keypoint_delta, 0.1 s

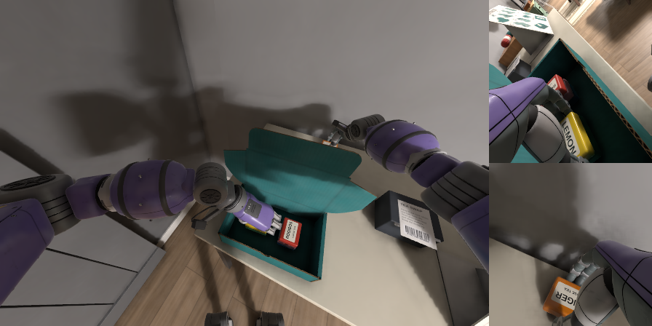R 371 499 525, -20 97 10, 46 0 89, 55, tips 15 13 125, 21 82 126, 4 84 125, -12 84 122. L 38 481 172, 9 97 21, -92 0 39, 61, tips 15 -8 124, 21 -84 125, 4 -84 125, -13 -84 122. Base. Head 0 50. Camera 518, 0 77 64, 100 0 0

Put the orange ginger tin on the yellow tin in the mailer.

R500500500505500510495500490t500504500i500495500m500489500r500489500 L500500500512500495488500505t500501500i500499500m500499500r500499500
